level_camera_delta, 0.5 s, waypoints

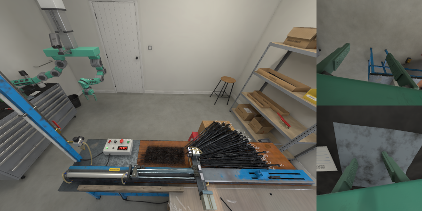R -1931 933 1238, 1 100 1, 19 0 -98, 66. L -830 808 1075, 0 100 0, 99 0 -14, 104. Base. Camera 1782, 1 64 77, 100 -1 0

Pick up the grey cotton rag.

R499513500499500501470 L500500500 B500500500
